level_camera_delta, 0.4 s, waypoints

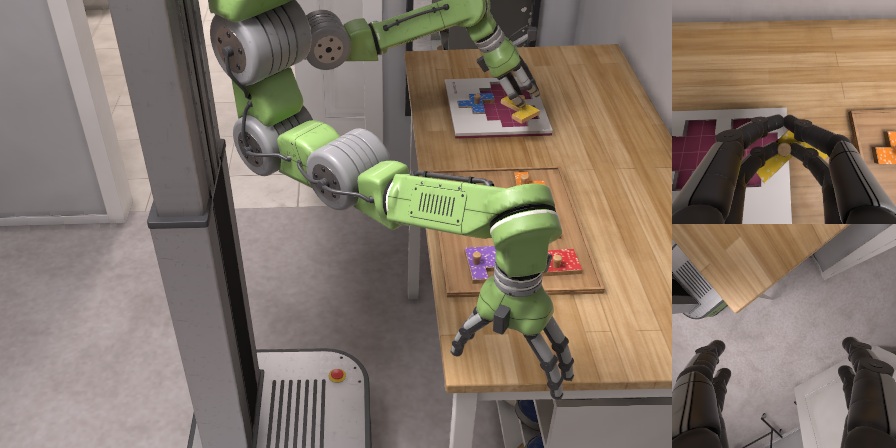R 206 855 742, 4 100 0, 82 -3 -57, 126, tips 18 -74 147, 18 74 147, -18 74 147, -18 -74 147. L 384 915 1560, 56 82 -4, -7 0 -100, 0, tips 18 6 146, 18 -7 146, -18 -12 147, -18 13 147. Base. Camera 1923, -3 63 78, 100 4 0

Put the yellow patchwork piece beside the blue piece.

R500500500 L506503547501449500500t500498499i500504498m500508497r500492497 B500500500
